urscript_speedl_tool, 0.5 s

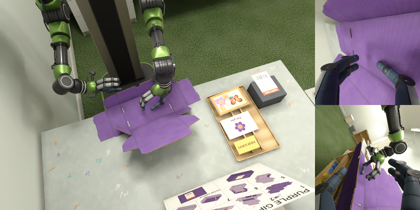R -256 878 577, 99 9 9, 11 -96 -26, 96, tips 0 -57 146, 12 56 147, -12 56 147. L -116 936 492, -59 71 -37, 70 68 20, 40, tips 0 29 146, 12 -28 147, -12 -28 147. Base. Camera 974, -7 88 47, 100 8 0

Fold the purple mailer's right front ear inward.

speedl(in_tool([-0.096, -0.026, -0.131, 0.34, 0.72, -0.50]), a=5) # right
rq_move(59) # right
set_thumb([0.000, 0.000, 0.000]) # right
set_index([0.000, 0.000, 0.000]) # right
set_middle([0.000, 0.000, 0.000]) # right
speedl(in_tool([0.000, 0.000, 0.000, 0.00, 0.00, 0.00]), a=5) # left
rq_move(133) # left
set_thumb([0.000, -0.002, -0.001]) # left
set_index([0.000, 0.000, 0.000]) # left
set_middle([0.000, 0.000, 0.000]) # left
set_base([0.000, 0.000, 0.000])
